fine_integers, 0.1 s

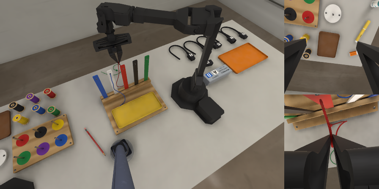R 316 -181 210, -15 0 -99, 27 96 -4, 2. L 301 470 321, -3 2 -100, -1 100 2, 66. Camera -105 -36 651, 41 -27 -87, -55 -84 0
31605,-18111,21020,-4070,-29605,364,225,30058,47042,32109,123,-31151,-276,6600

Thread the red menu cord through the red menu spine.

31605,-18109,21000,-4068,-29607,369,159,30040,47041,32119,130,-31148,-255,6600
